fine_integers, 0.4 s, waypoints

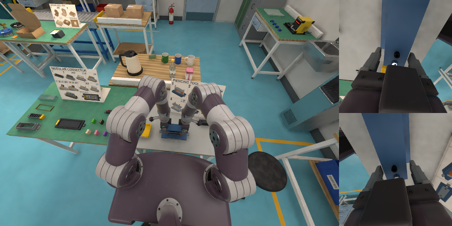R 405 -61 97, 0 0 -100, 100 0 0, 76. L 405 82 97, 0 1 -100, -100 0 0, 76. Base. Camera 13 7 913, 54 6 -84, 10 -99 0
40508,-6080,9664,-22151,-22213,-35,7600,40461,8236,9656,-22222,22161,71,7615,0,0,0

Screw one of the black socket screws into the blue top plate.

40370,-6093,13203,-21237,-23107,-77,7600,40447,8583,14251,-22380,21928,12,7599,0,-11,-3
